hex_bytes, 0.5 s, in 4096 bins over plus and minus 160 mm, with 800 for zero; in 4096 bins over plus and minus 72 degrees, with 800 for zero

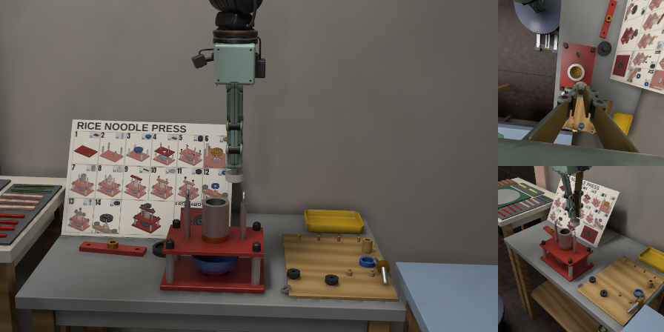R -18 373 1274, 2 100 1, 0 -1 100, 14. Camera 1406, 1 30 96, 100 -3 0

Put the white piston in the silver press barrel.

9AF718923800800800F54
